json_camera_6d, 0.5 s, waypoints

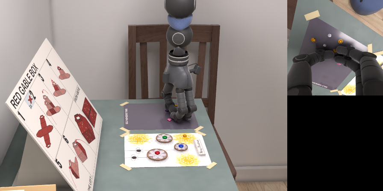R 102 63 1353, -1 91 42, 47 37 -80, 3, tips 0 -14 158, 15 12 160, -15 9 159. Base. Camera 1426, 1 -91 -42
{"arm": {"position": [0.102, 0.063, 1.353], "rotation": [0.882, -0.192, 0.430, 0.471, 0.372, -0.800], "gripper": 0.003, "thumb": [0.000, -0.014, 0.158], "index": [0.015, 0.012, 0.160], "middle": [-0.015, 0.009, 0.159]}, "base": [0.000, 0.000, 0.000]}

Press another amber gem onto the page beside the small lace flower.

{"arm": {"position": [0.102, 0.062, 1.353], "rotation": [0.882, -0.192, 0.430, 0.471, 0.373, -0.800], "gripper": 0.000, "thumb": [0.000, -0.009, 0.156], "index": [0.015, 0.008, 0.158], "middle": [-0.015, 0.007, 0.158]}, "base": [0.000, 0.000, 0.000]}
